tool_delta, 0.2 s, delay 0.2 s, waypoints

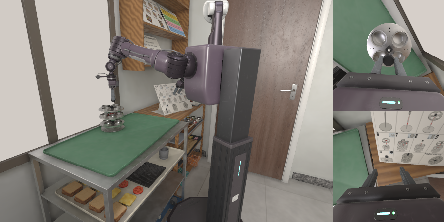R 93 248 1489, -42 85 32, 60 0 80, 64. L -369 234 1167, 0 100 0, -36 0 93, 33. Base. Camera 464, 0 27 96, 100 -1 0

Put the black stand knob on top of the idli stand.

R500500500500500500500 L508500502500500500491 B500500500
